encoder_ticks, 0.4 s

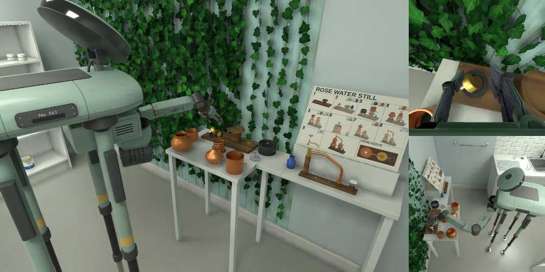R joints -76 88 84 93 120 61 -50, 862 330 116, 66 23 -72, 43 -90 11, 54. Torso joints 592. Base. Camera -50 -824 724, 52 73 -44, 81 -59 -2
1183,3045,3009,3101,3411,2737,1475,54,592,0,0,2048

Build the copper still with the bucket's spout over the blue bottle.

1206,3035,2973,3052,3357,2806,1352,64,592,0,0,2048
